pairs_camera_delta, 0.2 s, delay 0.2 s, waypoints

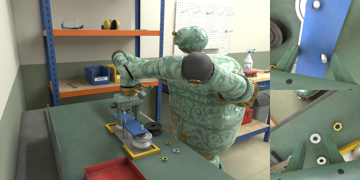R -1 116 1060, 1 97 26, 17 25 -95, 41. L -26 131 846, 1 97 25, -89 12 -44, 66. Base. Camera 446, 0 -97 -26

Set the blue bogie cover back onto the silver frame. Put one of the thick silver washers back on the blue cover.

R: position x=+1 y=+0 z=+0 | L: position x=+0 y=+1 z=+1 rotation rx=+0.1 ry=-0.4 rz=+0.1 grip=+18 | base forward=+0 left=+0 turn_left=+0.0
